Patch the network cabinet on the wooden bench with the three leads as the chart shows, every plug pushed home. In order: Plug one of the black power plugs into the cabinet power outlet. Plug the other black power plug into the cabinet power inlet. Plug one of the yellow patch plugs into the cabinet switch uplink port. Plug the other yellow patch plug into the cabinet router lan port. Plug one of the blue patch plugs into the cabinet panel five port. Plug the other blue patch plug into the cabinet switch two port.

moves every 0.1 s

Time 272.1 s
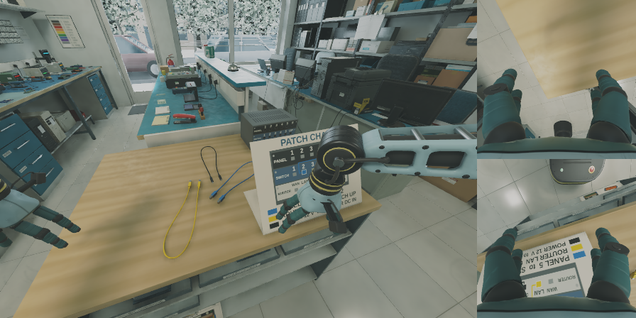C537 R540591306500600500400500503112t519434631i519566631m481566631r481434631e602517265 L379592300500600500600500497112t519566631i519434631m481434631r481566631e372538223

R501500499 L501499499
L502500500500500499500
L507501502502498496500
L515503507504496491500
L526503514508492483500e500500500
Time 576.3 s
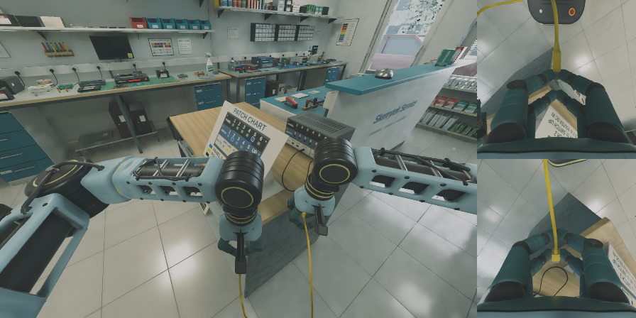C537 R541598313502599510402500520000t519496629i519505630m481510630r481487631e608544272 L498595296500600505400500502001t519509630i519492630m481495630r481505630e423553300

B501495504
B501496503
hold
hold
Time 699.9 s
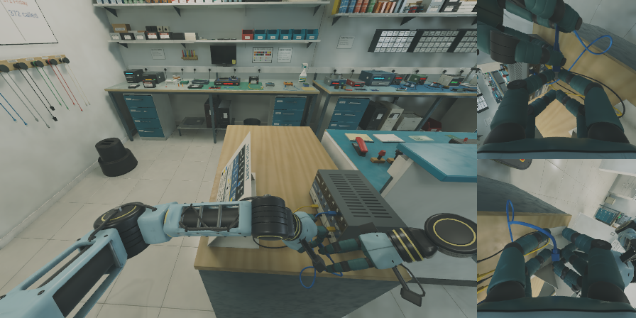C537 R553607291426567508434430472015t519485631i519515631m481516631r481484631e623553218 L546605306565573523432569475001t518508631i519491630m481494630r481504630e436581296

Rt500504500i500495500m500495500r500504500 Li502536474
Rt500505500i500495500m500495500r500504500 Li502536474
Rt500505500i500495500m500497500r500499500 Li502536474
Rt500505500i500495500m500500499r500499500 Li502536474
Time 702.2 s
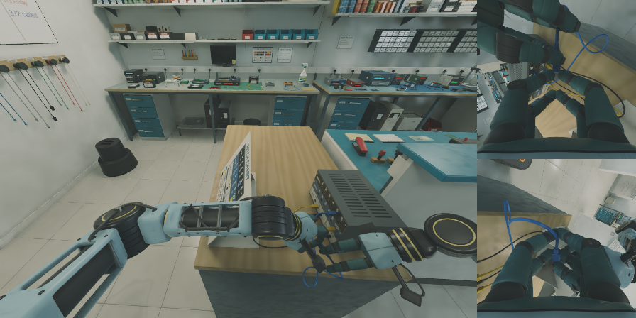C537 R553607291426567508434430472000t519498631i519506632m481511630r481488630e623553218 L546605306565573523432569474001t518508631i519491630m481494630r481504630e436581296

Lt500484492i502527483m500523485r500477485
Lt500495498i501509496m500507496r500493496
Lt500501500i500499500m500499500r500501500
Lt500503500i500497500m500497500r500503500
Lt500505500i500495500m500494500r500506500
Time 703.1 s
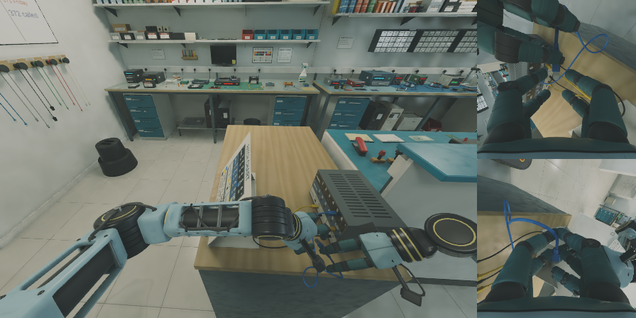C537 R553607291426567508434430472000t519498631i519506632m481511630r481488630e623553218 L546605306565573523432569475024t519520631i519479631m481482631r481518631e436581296

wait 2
Lr500501500
hold
L498498499
L495496499
L488490499500500501500
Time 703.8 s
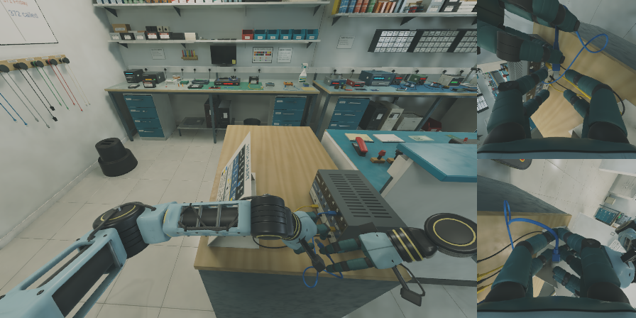C537 R553607291426567508434430472000t519498631i519506632m481511630r481488630e623553218 L546605306565573524432569475024t518520631i519480631m481481631r481520631e435581296

L480485497499501503500
L472484495498503507500e484483505
L466488493497506511500
L463494490496508516500
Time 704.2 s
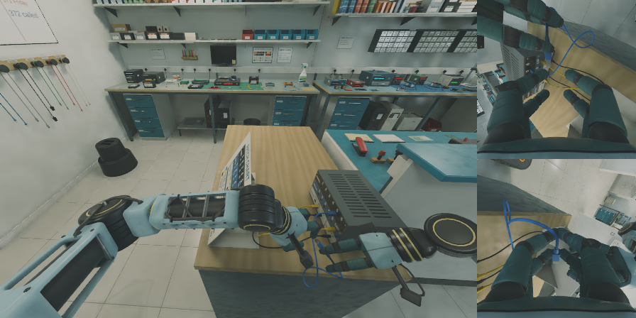C537 R553607291426566508434430472000t519498631i519506632m481511630r481488630e623553218 L537601304559578520426562476023t518520631i519480631m481481631r481520631e430577297

L462499488496510520500
L461501488496511523500
R499499500 L461502487496511524500
R499497502500502499500 L461503487497511524500
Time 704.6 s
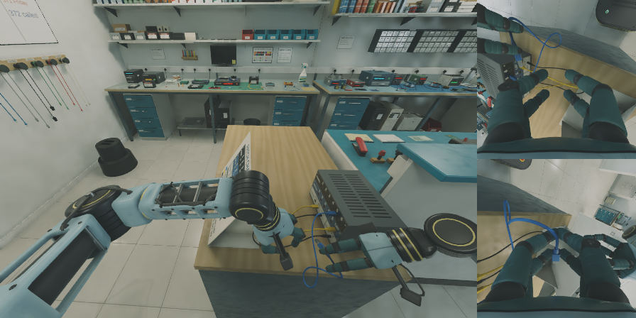C537 R553607291426567508434430472000t519498631i519506632m481511630r481488630e623553218 L524602300540591510411542484023t518520631i519480631m481481631r481520631e427570299

R499495506499506498500 L461504487497511524500
R499491511497511496500 L461504487498512524500
R499488517495516494500 L462504487499511524500
R498485521494520492500 L464504487500511523500
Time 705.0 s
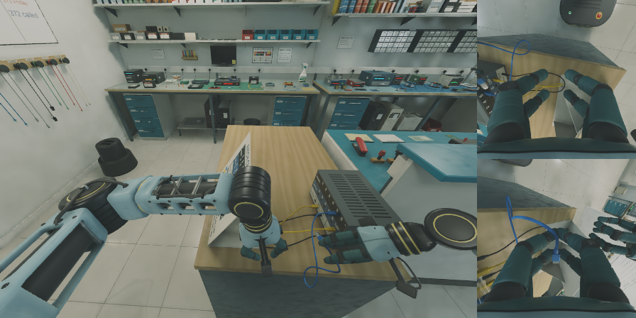C537 R553604296431571515428433484000t519498631i519506632m481511630r481488630e623553219 L511603296516599505402517495023t518520631i519480631m481481631r481520631e427565300

R498483523494522491500 L469503489500509520500
R498483523494522491500 L477502492500507515500e504487502
R498483524495523492500 L485501494500504509500e501486502
R498483525495523492500
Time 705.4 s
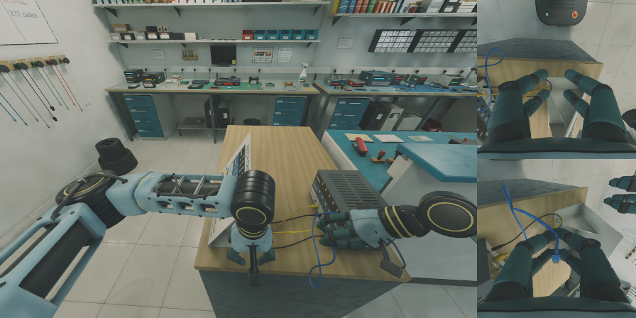C537 R553599304444579526420440508000t519498631i519506632m481511630r481488630e623552224 L503604294501600505400501503023t518520631i519480631m481481631r481520631e428561300

R498484525494523492500
R498486525494523492500 L498499499500500501500
R498490526494523491500
R497492527494523491500e496500542
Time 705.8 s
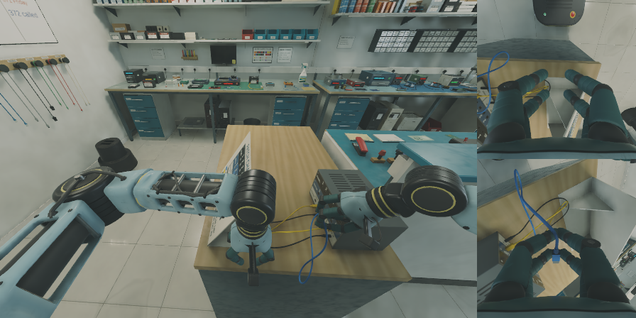C537 R553595313459586532420450533000t519498631i519506632m481511630r481488630e623553234 L503604294500600505400500503023t518520631i519480631m481481631r481520631e428559300

R497494527494523491500e493499545 L499500499
R497495527494523492500e491498546
R497496527494522491500e487498546 Le501500500
R497496528494522491500e484497546
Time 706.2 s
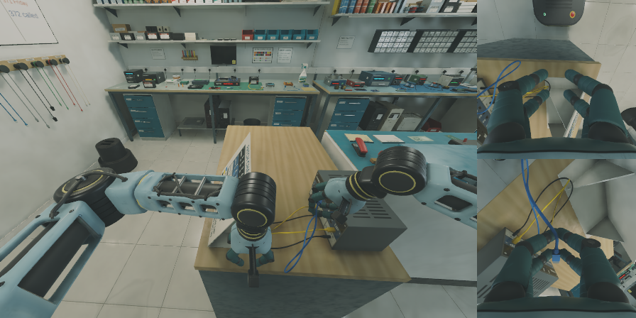C537 R553595323476591533427460556000t519498631i519506632m481511630r481488630e621554249 L503605294500600505400499503023t518520631i519480631m481481631r481520631e428560300

R498496528494522491500
R498498528494523491500
R499500528494523491500
R500506528494523491500
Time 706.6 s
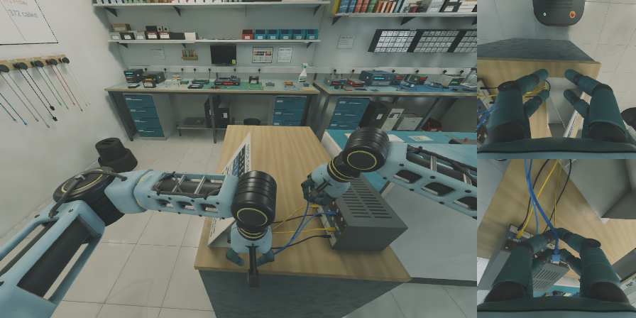C537 R553594332494595530441472576000t519498631i519506632m481511630r481488630e614552264 L503604294500600505400500503023t518520631i519480631m481481631r481520631e428560300

R501510529494522491500
R502515529494522491500
R502517529494522491500
R503518530494522490500
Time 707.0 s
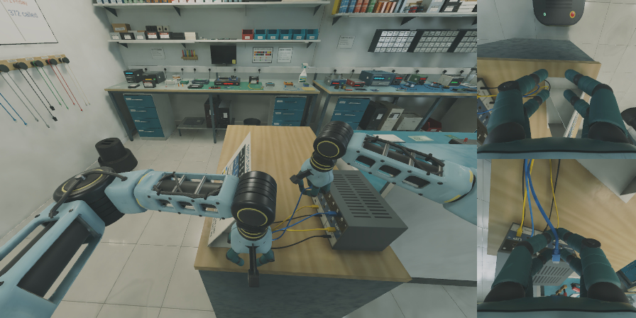C537 R555599342510597522461483591000t519498631i519506632m481511630r481488630e605552276 L503604294500600505400499503023t518520631i519480631m481481631r481520631e428559300

R503518530495522490500
R504520529495522491500
R505524526495520492500e465505526
R507532522496518493500e467508522
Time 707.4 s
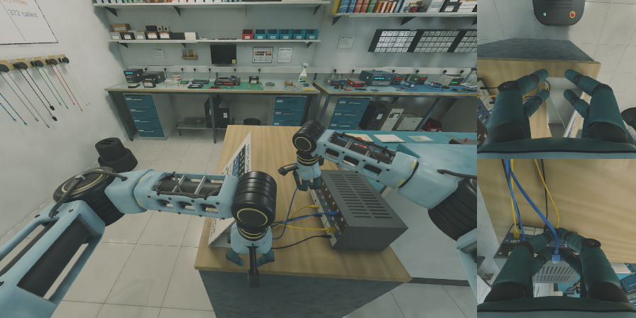C537 R557606352524596511483493598000t519498631i519506632m481511630r481488630e594554286 L503604294500600505400500503023t518520631i519480631m481481631r481520631e428559300

R508540519496515494500e471513516
R510547516497513495500e473517514
R511550514497511495500
R512549512498509496500
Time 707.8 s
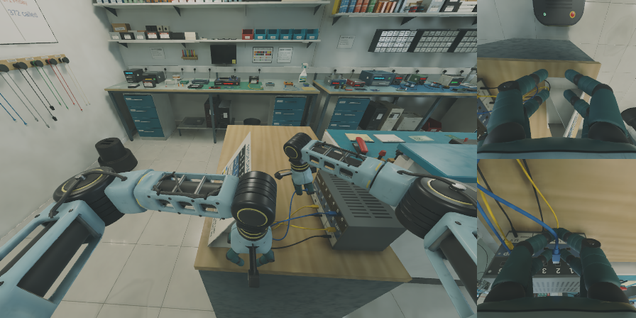C537 R560620358531595502499498600000t519498631i519506632m481511630r481488630e584558291 L503604293500600505400500503023t518520631i519480631m481481631r481520631e428559300

R514545510498508496500
R517537506499506497500
R518528503
R516517500
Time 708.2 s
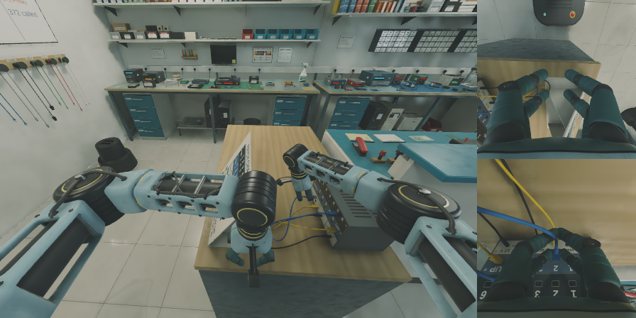C537 R566632360534594498505500600000t519498631i519506632m481511630r481488630e578564293 L503604293500600505400500503023t518520631i519480631m481481631r481520631e428559300

R512510499
R507504498
hold
hold
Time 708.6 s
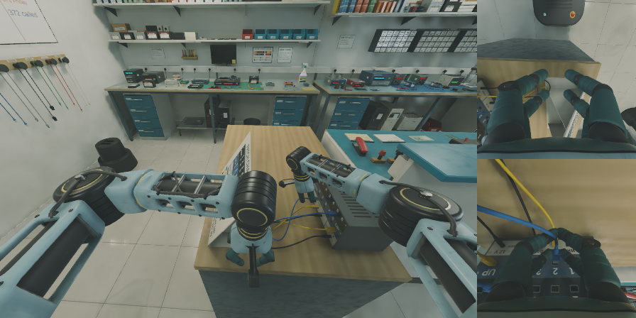C537 R568634360534594499505500600000t519498631i519506632m481511630r481488630e579565292 L503604293500600505400500503023t518520631i519480631m481481631r481520631e428559300

hold
R501500497499499500500
R503501496
R505501496499499500500
R506500497
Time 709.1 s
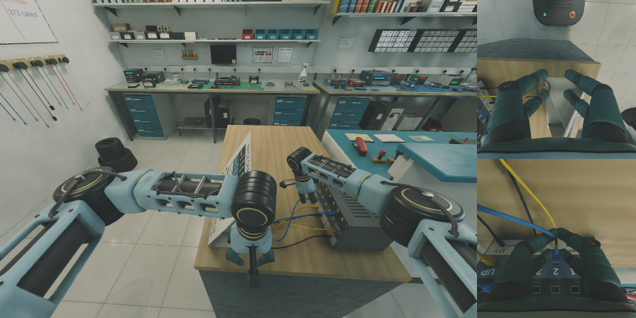C537 R569634360534594498504501600000t519498631i519506632m481511630r481488630e580565292 L503604293500600505400500503023t518520631i519480631m481481631r481520631e428559300

R506500497
R506499498
R506499498
R506499498
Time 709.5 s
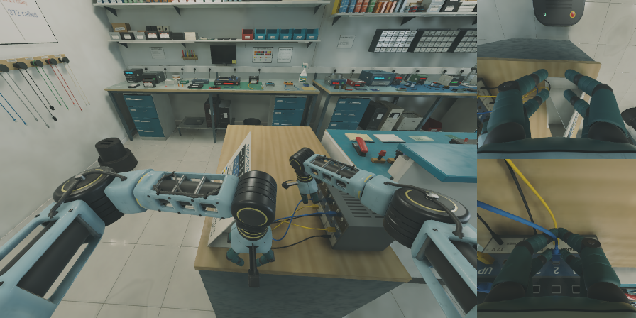C537 R571635359534594498504501600000t519498631i519506632m481511630r481488630e582565291 L503604294500600505400500503023t518520631i519480631m481481631r481520631e428559300

hold
hold
hold
hold
R504499499
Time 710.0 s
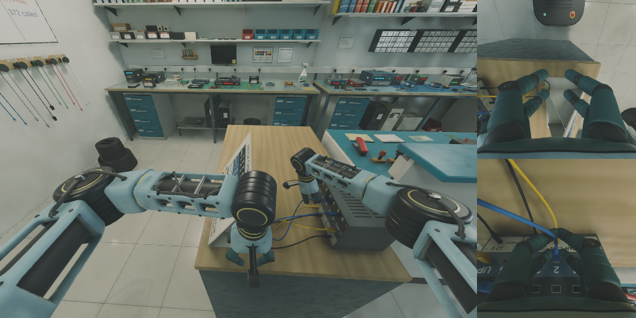C537 R572635359534594498504501600000t519498631i519506632m481511630r481488630e583565291 L503604293500600505400500503023t518520631i519480631m481481631r481520631e429559300

R507499498
R509500498500500500500
R510500498
R510500498
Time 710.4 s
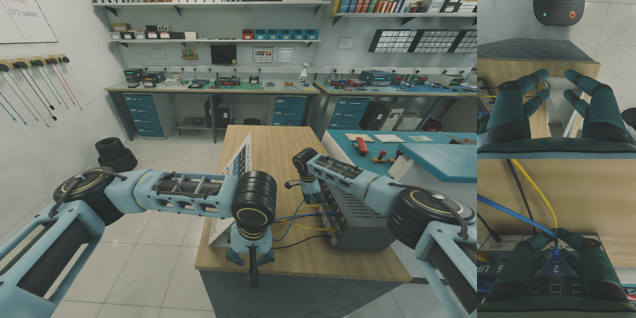C537 R574635359533594498503501600000t519498631i519506632m481511630r481488630e584565291 L503604293500600505400500503023t518520631i519480631m481481631r481520631e429559300

R511500498
hold
R510501498
hold
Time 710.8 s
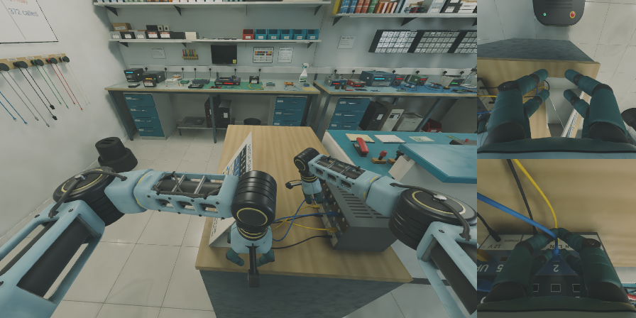C537 R575634359533594498503501600000t519498631i519506632m481511630r481488630e585565290 L504604293500600505400500503023t518520631i519480631m481481631r481520631e429559300

Rt500528479i500458462m500460469r500540470
Rt500529478i500457460m500459467r500541468
Rt500532474i500453453m500456461r500545462
R505500499
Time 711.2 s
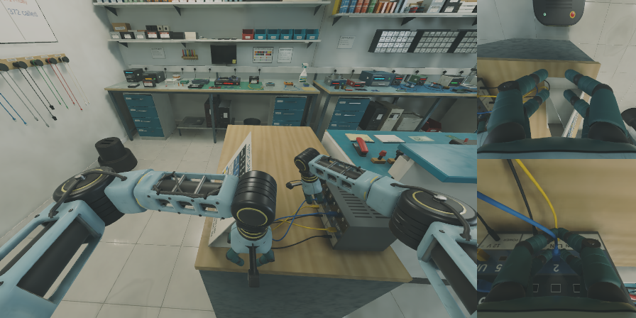C537 R575635359533594498503501600000t519498630i519506632m481511630r481488630e585565290 L503604293500600505400500503023t518520631i519480631m481481631r481520631e429559300

R503499499
R501499499t500532475
R499499499
R498499498
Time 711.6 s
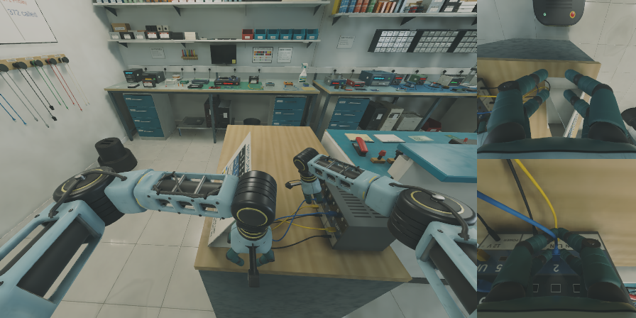C537 R574635359533594498504501600000t519498630i519506632m481511630r481488630e584566291 L503604294500600505400500503023t518520631i519480631m481481631r481520631e428559300

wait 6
R498498498
hold
hold
Rt500531475i500454454m500456462r500544463
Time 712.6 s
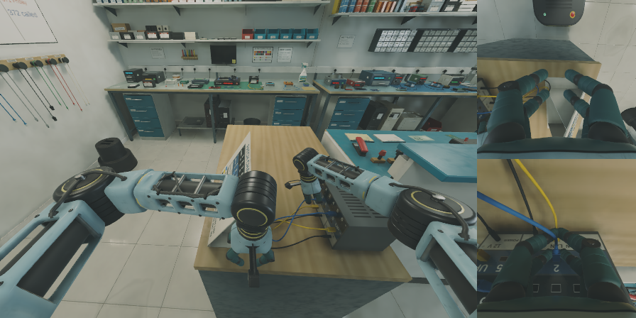C537 R574635359534594498504501600000t519498630i519506632m481511630r481488630e583565290 L503604293500600505400500503023t518520631i519480631m481481631r481520631e428559300

Rt500522484i500463469m500464474r500536475
Rt500501496i500489491m500487493r500514493
Rt500485500i500511498m500506500r500495500
Rt500484501i500514500m500509501r500492501
Ri500513501m500509501r500492501
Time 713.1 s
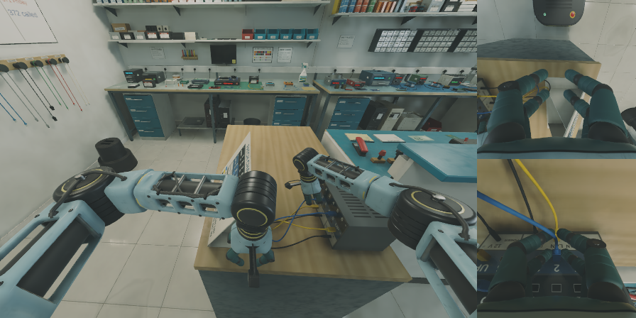C537 R574635359533594498504501600008t519487630i519511630m481515631r481485631e583565290 L503604293500600505400500503023t518520631i519480631m481481631r481520631e428559300

hold
Rm500502500r500498500
hold
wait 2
R499498499
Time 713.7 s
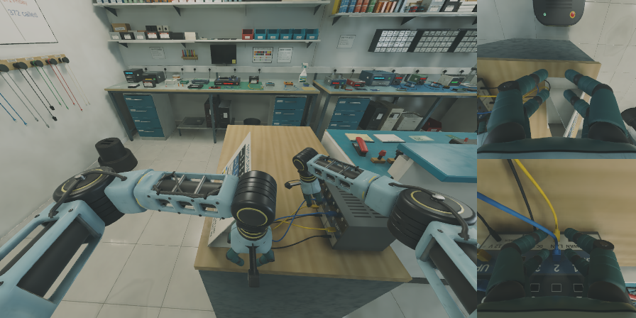C537 R574634359534594498504501600023t519480631i519519631m481520631r481480631e583565291 L503604294500600505400500503023t518520631i519480631m481481631r481520631e428559300

R498495499
R494488499
R490478499
R487464500e497483503
